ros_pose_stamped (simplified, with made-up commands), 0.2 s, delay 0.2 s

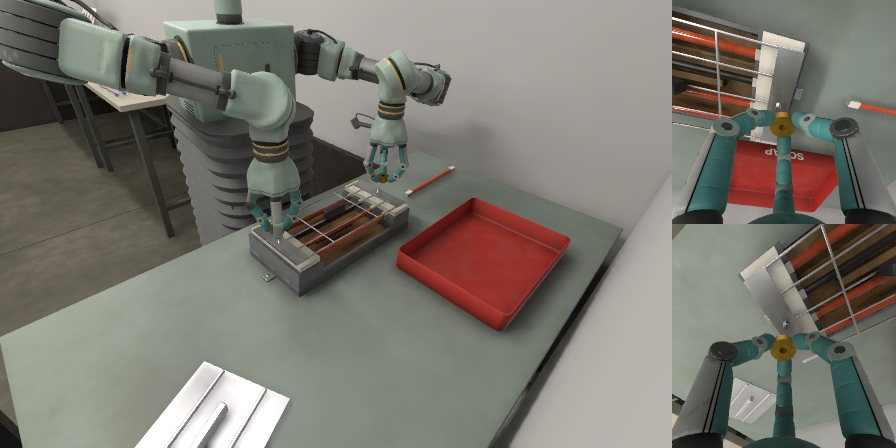R 470 -150 125, 0 0 -100, 83 56 0, 22, tips 0 -20 147, 17 9 146, -14 9 145. L 430 179 124, 1 0 -100, -76 65 0, 22, tips 0 18 146, 17 -11 146, -17 -10 145. Base. Camera 963 -407 525, -63 52 -58, 62 79 3
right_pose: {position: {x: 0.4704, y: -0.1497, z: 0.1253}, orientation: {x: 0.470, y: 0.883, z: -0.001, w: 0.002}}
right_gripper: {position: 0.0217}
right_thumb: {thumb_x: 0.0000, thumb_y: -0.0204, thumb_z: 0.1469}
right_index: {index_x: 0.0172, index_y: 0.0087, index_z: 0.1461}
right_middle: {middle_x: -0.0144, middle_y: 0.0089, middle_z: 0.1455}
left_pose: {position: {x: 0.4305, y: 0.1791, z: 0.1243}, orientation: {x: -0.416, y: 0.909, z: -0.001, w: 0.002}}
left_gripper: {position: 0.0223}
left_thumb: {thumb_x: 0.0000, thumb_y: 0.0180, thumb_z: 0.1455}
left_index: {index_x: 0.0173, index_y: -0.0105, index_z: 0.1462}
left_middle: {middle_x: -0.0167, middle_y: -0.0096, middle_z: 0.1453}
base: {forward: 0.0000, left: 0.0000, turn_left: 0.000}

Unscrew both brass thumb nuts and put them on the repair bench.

right_pose: {position: {x: 0.5318, y: -0.1976, z: 0.0920}, orientation: {x: 0.717, y: 0.697, z: 0.002, w: 0.000}}
right_gripper: {position: 0.0070}
right_thumb: {thumb_x: 0.0000, thumb_y: 0.0026, thumb_z: 0.1355}
right_index: {index_x: -0.0071, index_y: -0.0074, index_z: 0.1297}
right_middle: {middle_x: 0.0076, middle_y: -0.0071, middle_z: 0.1305}
left_pose: {position: {x: 0.4453, y: 0.2234, z: 0.1041}, orientation: {x: -0.273, y: 0.962, z: -0.001, w: 0.000}}
left_gripper: {position: 0.0070}
left_thumb: {thumb_x: 0.0000, thumb_y: -0.0010, thumb_z: 0.1355}
left_index: {index_x: -0.0096, index_y: 0.0046, index_z: 0.1283}
left_middle: {middle_x: 0.0074, middle_y: 0.0012, middle_z: 0.1303}
base: {forward: 0.0001, left: -0.0001, turn_left: 0.000}
